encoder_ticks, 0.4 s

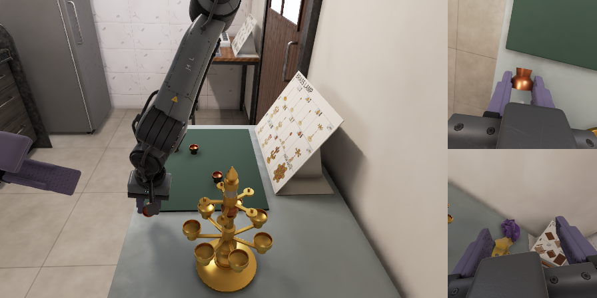R joints -38 12 3 134 -22 -11 -41, 397 -170 430, 89 42 -17, 38 -48 79, 94. L joints 53 10 -125 77 -52 -15 -74, 223 94 60, -25 8 -96, 79 59 -16, 31. Torso joints 727. Base. Camera 651 -263 597, -42 72 -55, 85 52 3
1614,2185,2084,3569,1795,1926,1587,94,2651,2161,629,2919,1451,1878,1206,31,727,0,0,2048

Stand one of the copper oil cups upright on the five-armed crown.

1614,2185,2084,3572,1795,1923,1588,94,2786,2314,621,3101,1553,1923,1042,0,725,0,0,2048
